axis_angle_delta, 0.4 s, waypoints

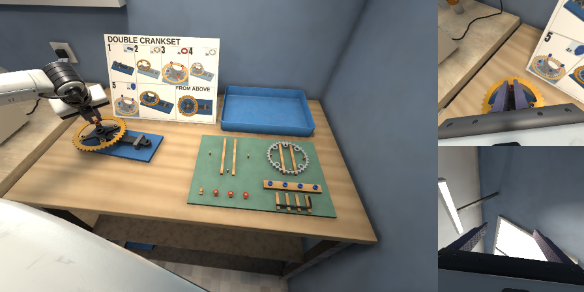R 385 -15 1883, 63 71 32, 44 2 -90, 128. L 454 633 930, 30 49 -82, 86 -52 0, 15. Base. Head 22 48. Camera 143 30 1359, 62 26 -74, 38 -92 0

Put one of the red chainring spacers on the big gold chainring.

right position: 0.0 0.0 0.0; rotation: 0.03 0.93 0.36 0.2
left position: 0.2 0.4 -0.2; rotation: -0.84 0.54 0.00 6.0; gripper: 0.9
base: 0.0 0.0 0.0
